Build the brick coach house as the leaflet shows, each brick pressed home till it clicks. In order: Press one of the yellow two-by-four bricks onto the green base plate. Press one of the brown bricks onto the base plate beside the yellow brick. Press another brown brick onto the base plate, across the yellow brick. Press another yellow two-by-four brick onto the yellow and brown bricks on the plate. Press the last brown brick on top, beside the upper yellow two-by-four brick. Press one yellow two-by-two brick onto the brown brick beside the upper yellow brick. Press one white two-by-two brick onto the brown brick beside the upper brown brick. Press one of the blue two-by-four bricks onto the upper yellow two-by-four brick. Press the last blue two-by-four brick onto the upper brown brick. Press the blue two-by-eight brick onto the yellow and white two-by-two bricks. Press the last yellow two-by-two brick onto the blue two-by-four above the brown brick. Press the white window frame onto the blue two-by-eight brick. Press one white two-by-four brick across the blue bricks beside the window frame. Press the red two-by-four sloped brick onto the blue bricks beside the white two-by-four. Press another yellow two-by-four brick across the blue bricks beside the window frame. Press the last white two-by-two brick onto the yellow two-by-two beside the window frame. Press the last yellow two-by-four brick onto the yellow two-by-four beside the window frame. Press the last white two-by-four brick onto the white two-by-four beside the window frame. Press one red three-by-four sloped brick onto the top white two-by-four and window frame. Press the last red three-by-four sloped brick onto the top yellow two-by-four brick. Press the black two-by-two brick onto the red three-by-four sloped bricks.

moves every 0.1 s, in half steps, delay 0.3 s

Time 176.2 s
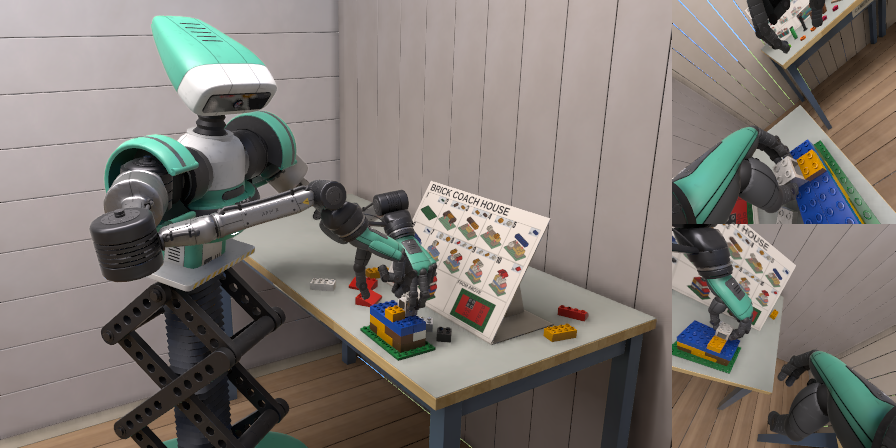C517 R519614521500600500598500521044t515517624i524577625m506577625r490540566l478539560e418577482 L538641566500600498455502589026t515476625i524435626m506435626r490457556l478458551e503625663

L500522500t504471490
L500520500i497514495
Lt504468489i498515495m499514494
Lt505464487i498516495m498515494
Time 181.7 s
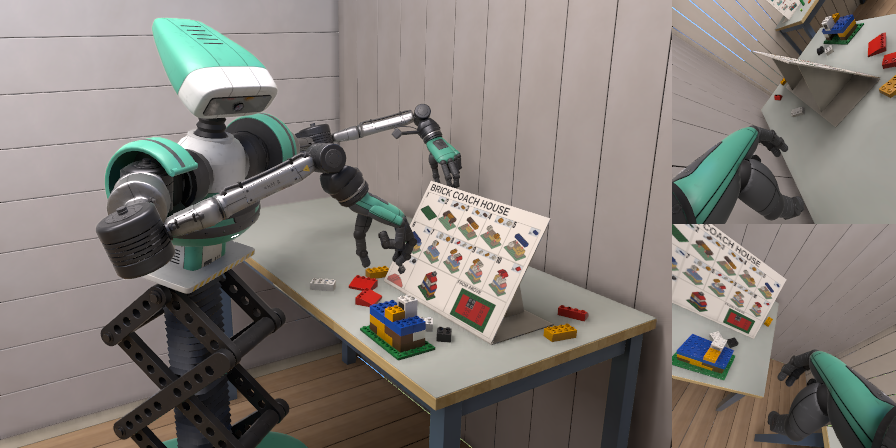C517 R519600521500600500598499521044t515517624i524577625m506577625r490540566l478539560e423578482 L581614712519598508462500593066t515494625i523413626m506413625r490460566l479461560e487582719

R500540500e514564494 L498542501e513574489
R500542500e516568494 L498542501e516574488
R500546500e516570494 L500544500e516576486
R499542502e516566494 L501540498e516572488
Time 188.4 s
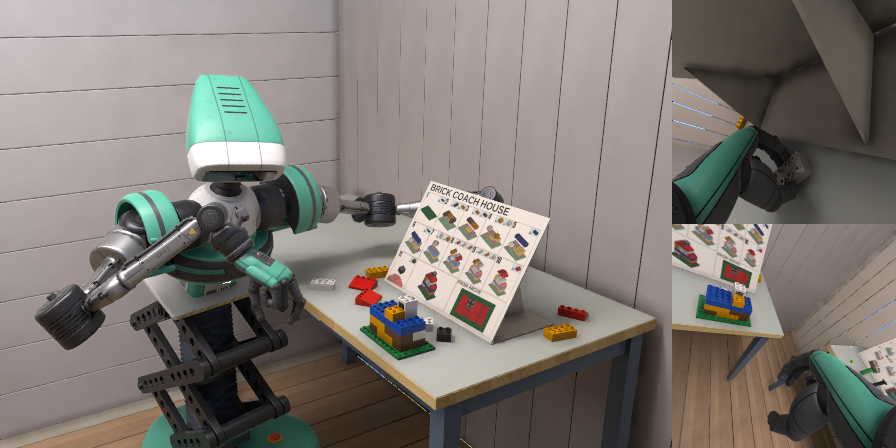C517 R469628525501600500598499479044t515517624i524577625m506577625r490540566l478539560e375626521 L606661643520598495523501597025t515475624i523434625m507435625r491460563l479461557e532629702

L498458501t504468487i496517494m497517493l500500498
L497458497t504471490i497515495m498515494r499499498l500500498
L494474492t504472490i498515495l500499498
L494492490t504473491i498514496m499514495
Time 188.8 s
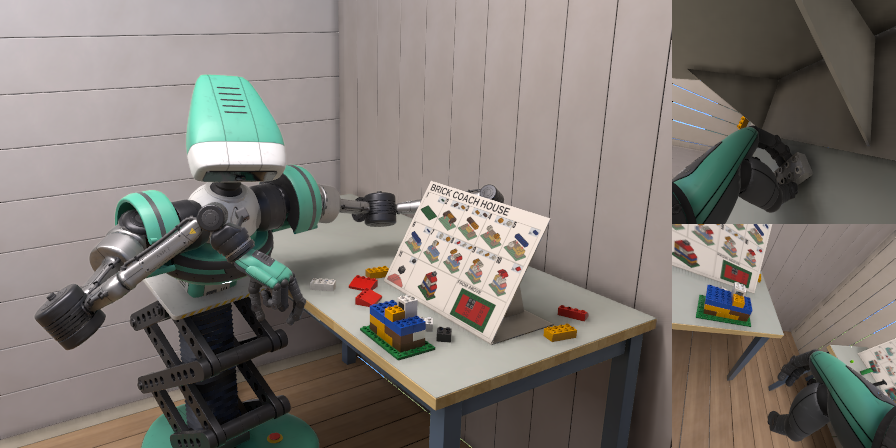C517 R469628525501600500598499479044t515517624i524577625m506577625r490540566l478539560e375626521 L606659643520598495523501597025t514475624i525435625m508434625r491460559l479460554e532628702

Lm498513495r500499499
L499500498t503474492r500499499l500499499
hold
Lr500498499
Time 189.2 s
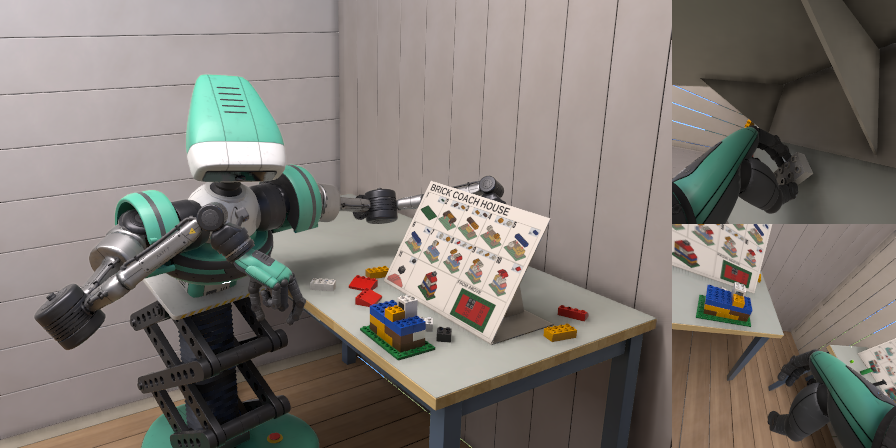C517 R469628525501600500598499479044t515517624i524577625m506577625r490540566l478539560e375626521 L605654641520598495523500597026t515476624i524435625m507435625r490459557l479459552e533626702

Lt503473491
B500499505
Lt503471490i498515495m500514494 B500497513
Lt504469489i497516494m500515493 B500494524
Li497517494 B501491534
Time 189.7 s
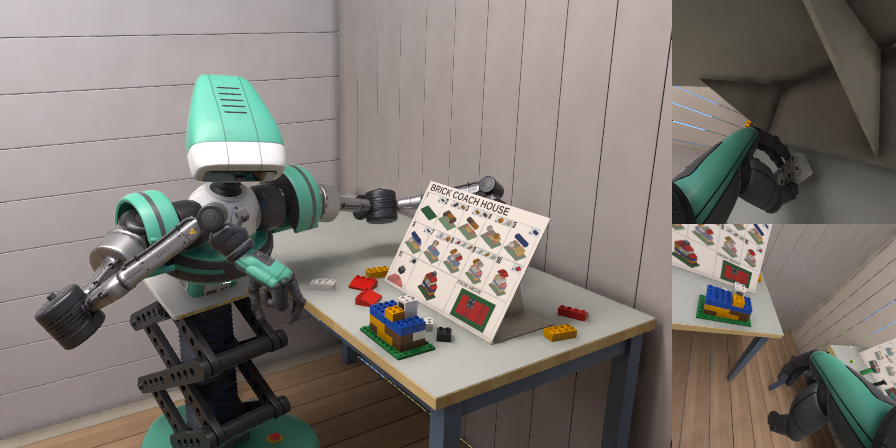C517 R469628525501600500598499479044t515517624i524577625m506577625r490540566l478539560e375626521 L605654641520598495523501597026t515476624i524435626m506435625r490457556l478458551e533626702

Lt504468489 B501489544
Lt504467488m499515494 B501487553
B501485560
Lt503468488 B502483568
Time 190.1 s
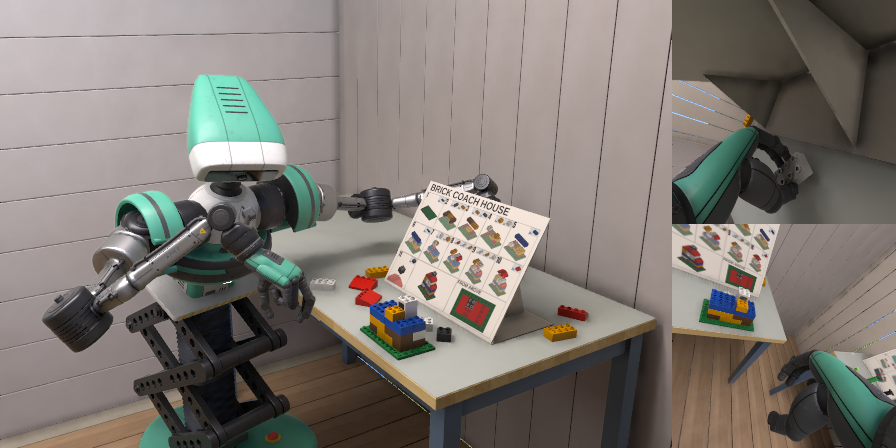C517 R474628527501600500599499484044t515517624i524577625m506577625r490540566l478539560e380626518 L604654651520598496517501599026t515476624i523435625m507435625r490457556l478458551e528626707

Lt503468489i498516495 B502482574
B502481580
Lt503469490m499514494 B502480584
Lt503470490i498515495 B502479587
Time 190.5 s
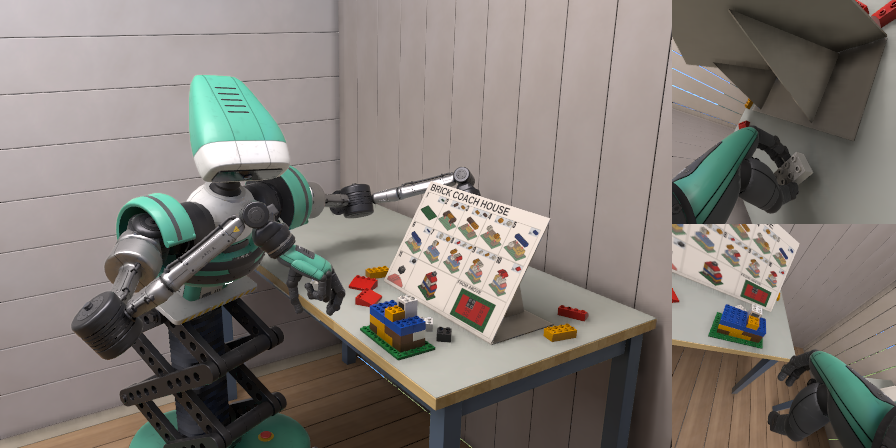C517 R489628534501600500600499501044t515517624i524577625m506577625r490540566l478539560e398626510 L597654677521598499501501600026t515476624i523435626m507435625r490457556l478458551e513626721

Lt503471490 B502478588
Lm499513495 B502478588
Lt503472491 B502478588
B502479586
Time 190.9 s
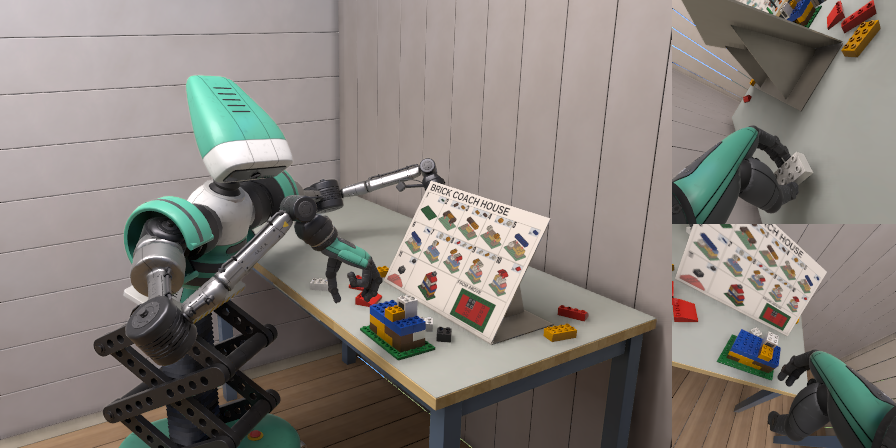C517 R508628549501600500597499523044t515517624i524577625m506577625r490540566l478539560e425626505 L580654713520598504478501598026t515476624i523435626m507435625r490457556l478458551e489626736

B502480583
B502481578
B502482572
L500498500502500501500 B502484565
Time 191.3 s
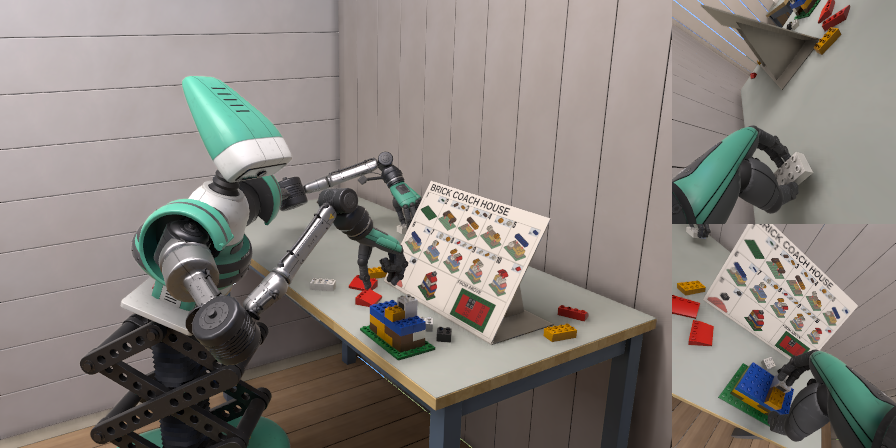C517 R523628568501600500589499546044t515517624i524577625m506577625r490540566l478539560e453626505 L554654744519598509455501589026t515476624i523435626m506435625r490457556l478458551e459626745

B502486557
B501488549
B500490540
B500493531
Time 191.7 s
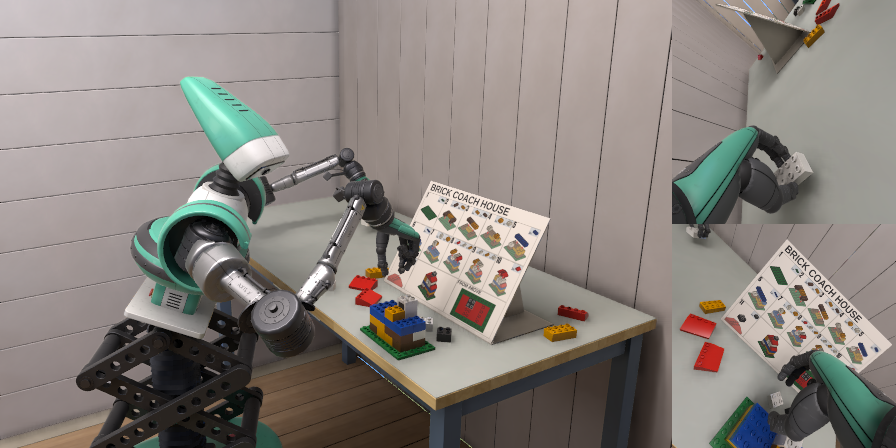C517 R533628587501600500577499563044t515517624i524577625m506577625r490540566l478539560e477626511 L527654766517598512438501579026t515476624i523435626m506435625r490457556l478458551e434626747

B500495520
B500497510
hold
hold
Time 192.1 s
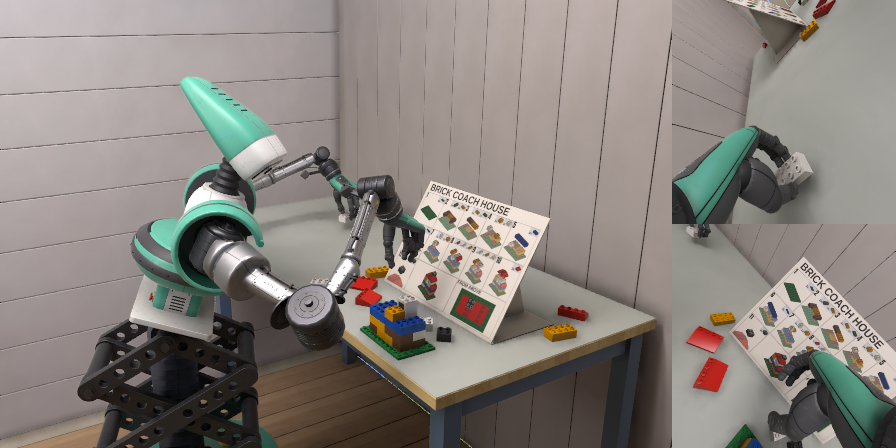C517 R536628599500600500569499572044t515517624i524577625m506577625r490540566l478539560e490626517 L509654776515598515429500571026t515476624i523435626m506435625r490457556l478458551e419626746

hold
hold
L510498503500506500500
L521494500500512500500
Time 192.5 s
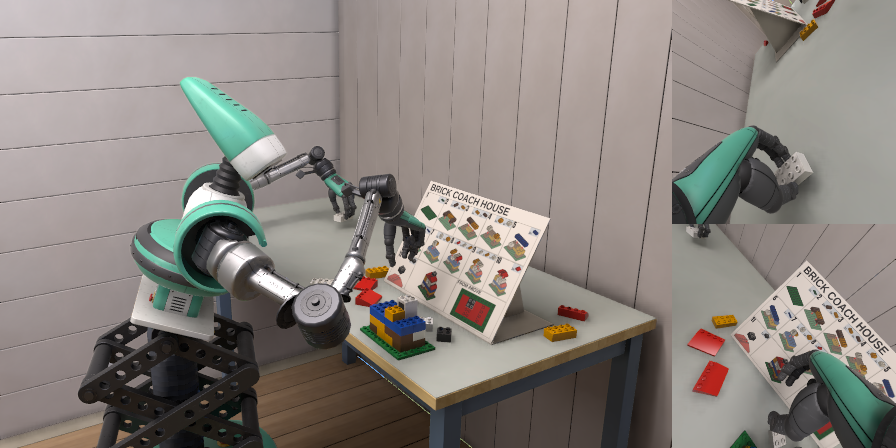C517 R536628600501600500568499573044t515517624i524577625m506577625r490540566l478539560e491626517 L507654777515598515428500569026t515476624i523435626m506435625r490457556l478458551e417626746

L539488480500522500500
L553488453500530500500t502471490i499515495
L568486430500540500500
L575486417500544500500
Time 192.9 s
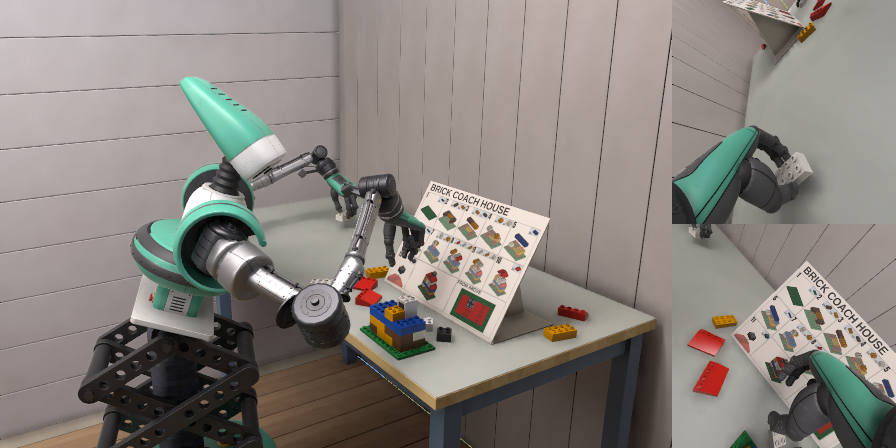C517 R536628600501600500568499573044t515517624i524577625m506577625r490540566l478539560e491626517 L509653777515598514432500573026t515476624i523435626m506435625r490457556l478458551e420625746

L579486410500546500500
L578490408501546502500
L575496405499548502500t503472491i498514495
L570502401500546500500
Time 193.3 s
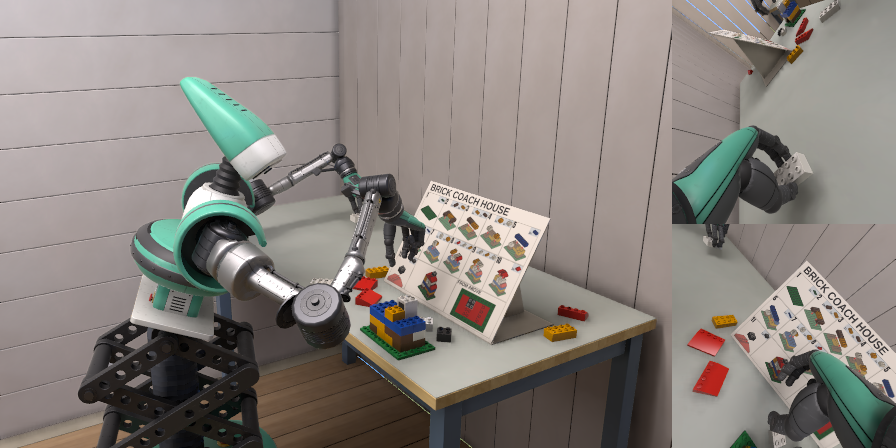C517 R536628600501600500568499573044t515517624i524577625m506577625r490540566l478539560e491626518 L523650762518598510454500589026t514476624i524435626m507435625r490457556l478458551e436628743

L562510399500544500500
L554516397500542500500
L545522399500540500500
L539526405500536500500
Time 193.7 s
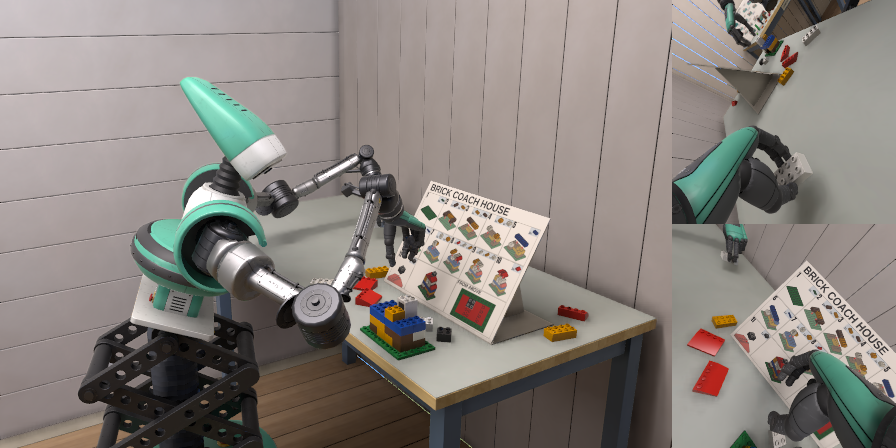C517 R537628600501600500568499573044t515517624i524577625m506577625r490540566l478539560e491626518 L538650743520598504485499599026t514476624i524435625m507435625r490457556l478458551e455628735

L532526422500530500500
L526522439500524500500
L515518461500516500500
L508514477500508500500
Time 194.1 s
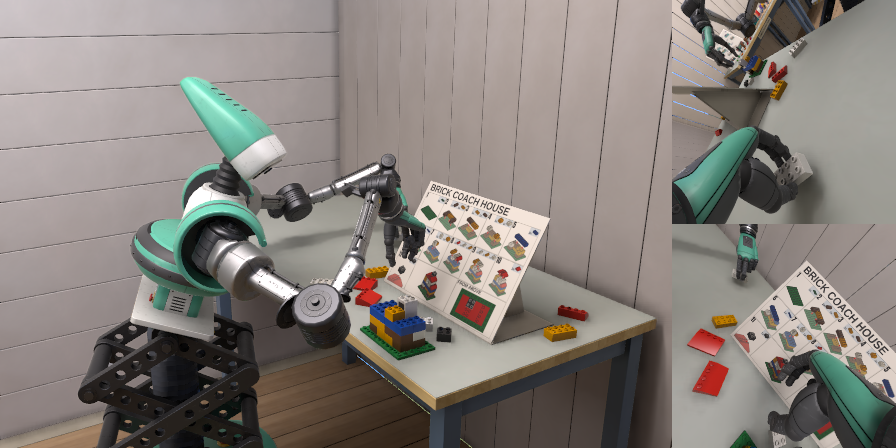C517 R536628600501600500568499573044t515517624i524577625m506577625r490540566l478539560e491626517 L547655721519598499514499599026t514476624i524435625m507435625r490457556l478458551e469628724

L503508490
hold
hold
Lt504471491m499514494
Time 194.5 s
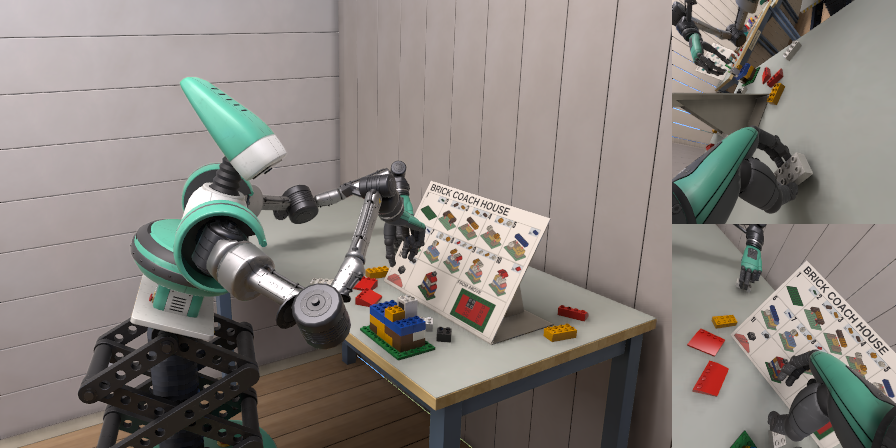C517 R536628600501600500568499573044t515517624i524577625m506577625r490540566l478539560e491626517 L550658715519598497522498598026t514476624i524435625m507435625r490457556l478458551e472628721

hold
hold
L500502500498502499500
L502504501
L502508501
